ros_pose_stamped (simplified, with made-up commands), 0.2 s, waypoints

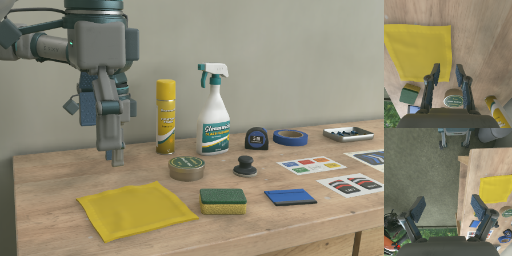R 441 -101 1139, 0 0 -100, 0 100 0, 96. L 551 285 971, -2 0 -100, -7 100 0, 36. Base. Camera 346 -580 1285, 40 88 -27, 91 -41 3
right_pose: {position: {x: 0.4414, y: -0.1011, z: 1.1392}, orientation: {x: 0.000, y: -1.000, z: 0.001, w: 0.001}}
right_gripper: {position: 0.0960}
left_pose: {position: {x: 0.5514, y: 0.2852, z: 0.9713}, orientation: {x: 0.034, y: -0.999, z: 0.000, w: 0.008}}
left_gripper: {position: 0.0359}
base: {forward: 0.0000, left: 0.0000, turn_left: 0.000}

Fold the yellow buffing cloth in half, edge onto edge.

right_pose: {position: {x: 0.4415, y: -0.1005, z: 1.1393}, orientation: {x: 0.000, y: -1.000, z: 0.000, w: 0.000}}
left_pose: {position: {x: 0.5583, y: 0.2855, z: 0.9374}, orientation: {x: 0.042, y: -0.999, z: -0.001, w: 0.004}}
base: {forward: -0.0006, left: 0.0004, turn_left: 0.000}
